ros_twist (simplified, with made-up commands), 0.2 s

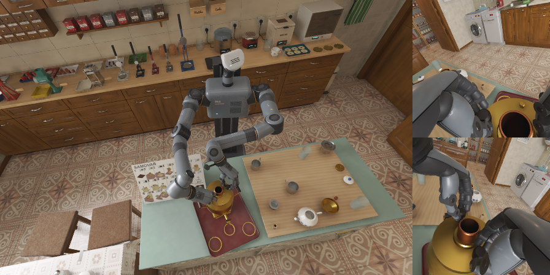R 684 -130 282, -31 13 -94, 37 93 1, 20, tips 16 28 124, 25 64 125, 6 65 125, -13 41 67. L 640 -30 282, 32 -13 -94, -37 -93 0, 20, tips 17 -28 124, 25 -64 125, 6 -65 124, -13 -40 66. Base. Camera 1034 -65 1238, -60 -7 -80, -1 100 -8

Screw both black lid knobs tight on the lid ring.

right_twist: {linear: {x: -0.002, y: 0.000, z: -0.006}, angular: {x: 0.00, y: -0.01, z: -0.15}}
right_gripper: {position: 0.004}
right_thumb: {thumb_x: 0.005, thumb_y: 0.034, thumb_z: -0.016}
right_index: {index_x: -0.001, index_y: -0.012, index_z: -0.007}
right_middle: {middle_x: 0.000, middle_y: -0.011, middle_z: -0.014}
right_ring: {ring_x: 0.000, ring_y: -0.001, ring_z: -0.011}
left_twist: {linear: {x: -0.001, y: -0.002, z: -0.005}, angular: {x: 0.00, y: 0.00, z: -0.16}}
left_gripper: {position: 0.003}
left_thumb: {thumb_x: 0.009, thumb_y: -0.089, thumb_z: -0.029}
left_index: {index_x: -0.007, index_y: 0.037, index_z: -0.014}
left_middle: {middle_x: 0.000, middle_y: 0.032, middle_z: -0.015}
left_ring: {ring_x: 0.000, ring_y: 0.001, ring_z: -0.014}
cmd_vel: {linear: {x: 0.000, y: 0.000}, angular: {z: 0.00}}
